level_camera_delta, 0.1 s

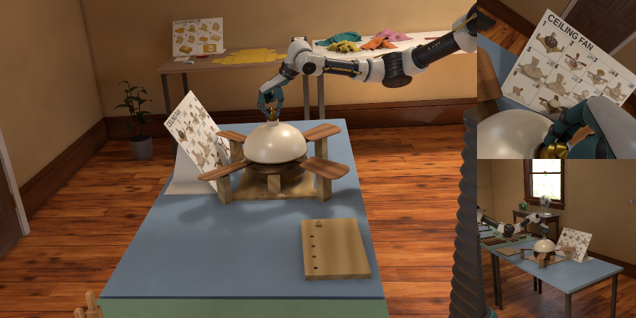R 66 513 1634, 0 100 -1, -95 0 31, 15, tips 14 31 124, 24 58 125, 6 63 125, -10 40 60, -21 40 54. Base. Camera 1524, -4 38 92, 100 9 0

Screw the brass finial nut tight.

R499501501501528499485t505533486i497487494m499483492r500500499l500501499 B500500500
